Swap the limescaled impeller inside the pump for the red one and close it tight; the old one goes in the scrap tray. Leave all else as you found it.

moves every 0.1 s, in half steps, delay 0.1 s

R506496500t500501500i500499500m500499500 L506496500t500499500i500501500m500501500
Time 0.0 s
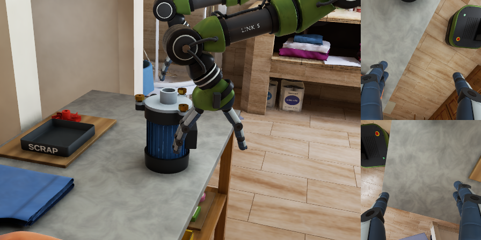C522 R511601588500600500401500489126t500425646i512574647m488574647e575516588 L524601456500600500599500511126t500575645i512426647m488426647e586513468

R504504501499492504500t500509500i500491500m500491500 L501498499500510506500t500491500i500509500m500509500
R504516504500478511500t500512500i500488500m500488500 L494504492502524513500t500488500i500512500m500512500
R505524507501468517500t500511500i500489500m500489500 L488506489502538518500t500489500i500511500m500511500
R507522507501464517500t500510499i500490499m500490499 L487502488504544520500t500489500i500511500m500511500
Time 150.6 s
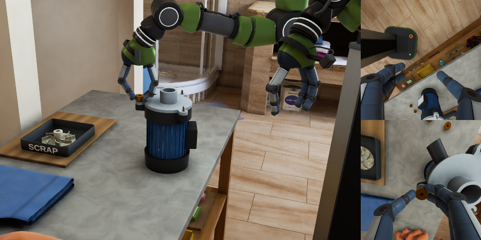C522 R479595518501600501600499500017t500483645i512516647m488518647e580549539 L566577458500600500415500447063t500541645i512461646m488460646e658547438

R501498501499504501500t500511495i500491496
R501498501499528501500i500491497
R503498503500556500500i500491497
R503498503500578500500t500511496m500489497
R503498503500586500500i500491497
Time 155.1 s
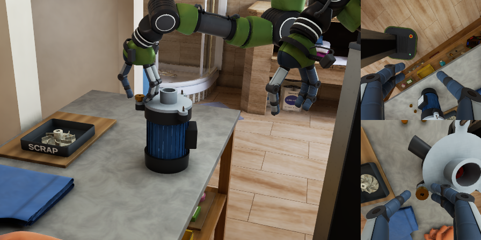C522 R479595519500600500590500457035t500474646i512526647m488526646e576549538 L566577458500600500415500447063t500541645i512461646m488460646e658547438

Rt500506500i500495500m500495500
Rt500506500i500495500m500495500
Rt500506500i500495500
Rt500506500i500495500m500495500
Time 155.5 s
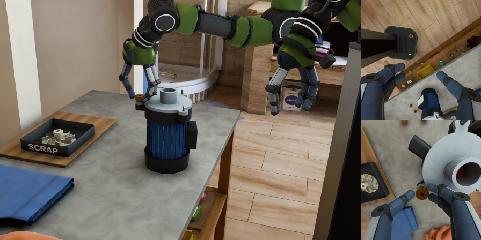C522 R479595519500600500590500457022t500481646i512520647m488520646e576549538 L566577458500600500415500447063t500541645i512461646m488460646e658547438

Rt500501499i500495500m500495500
Rt500502499i500499500m500499500
Rt500508497i500495498m500496498
Rt500515495i500491497m500492497
Rt500518492i500488495m500488495
R503498500500516500500m500489496
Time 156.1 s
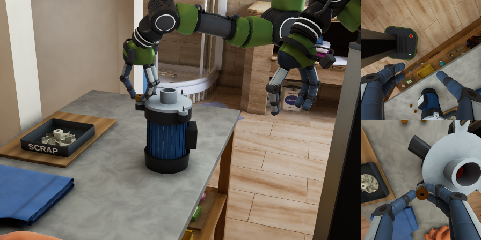C522 R479595519500600500590500457017t500484646i512518647m488518646e576549538 L566577458500600500415500447063t500541645i512461646m488460646e658547438

R504498501500546500500i500487495m500488496
R504498501500572500500
R504498501500588500500t500516494i500489496
R503498500501592501500
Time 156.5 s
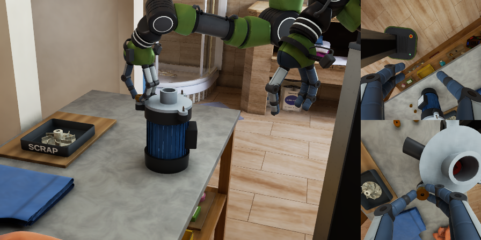C522 R479595519501600499576499435015t500485645i512516646m488518646e573549536 L566577458500600500415500447063t500541645i512461646m488460646e658547438

R503498500501594501500
R503498500500594500500
R503498500501594499500
R503498500501578499500m500486495
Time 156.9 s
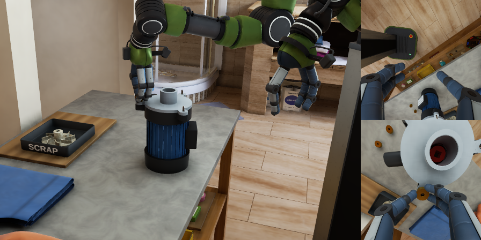C522 R480595519500600499532499405014t500485645i512515646m488518646e565547533 L566577458500600500415500447063t500541645i512461646m488460646e658547438

R503498500501550499500
R500498500
hold
hold
